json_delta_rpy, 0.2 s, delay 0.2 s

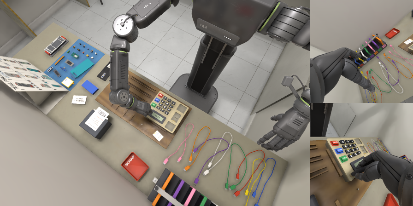R 531 -110 916, -1 0 -100, -43 90 1, 10, tips 12 28 105, 20 50 106, 6 50 106, -8 34 55, -18 33 50. L 424 333 1207, 0 0 -100, -100 0 0, 81, tips 13 10 103, 18 -89 104, 3 -90 105, -11 -90 102, -24 -88 86. Base. Camera 711 111 1738, -28 -23 -93, -58 81 -3

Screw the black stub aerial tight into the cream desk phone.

{"right": {"position": {"x": -0.2, "y": -0.4, "z": 0.4}, "rotation": {"roll": -0.1, "pitch": -0.1, "yaw": -16.5}, "grip": 0.00, "thumb": {"thumb_x": 0.9, "thumb_y": 2.1, "thumb_z": -1.0}, "index": {"index_x": -0.2, "index_y": -1.4, "index_z": -0.2}, "middle": {"middle_x": 0.0, "middle_y": -2.2, "middle_z": -0.1}, "ring": {"ring_x": 0.0, "ring_y": 0.0, "ring_z": -1.4}, "little": {"little_x": 1.0, "little_y": 0.0, "little_z": -0.4}}}
